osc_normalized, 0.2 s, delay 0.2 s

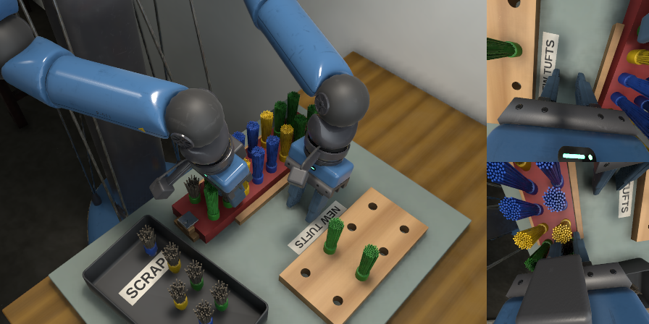R 354 -51 875, 0 24 -97, 100 4 1, 22. L 440 41 835, 1 -23 -97, -100 -4 0, 33. Base. Camera 717 -353 1549, -46 42 -78, 68 74 0

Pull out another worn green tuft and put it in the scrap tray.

[-0.002, -0.001, 0.178, 0.000, 0.000, 0.000, 1.00, 0.000, 0.000, 0.085, 0.000, 0.000, 0.000, 0.31, 0.000, 0.000, 0.000]
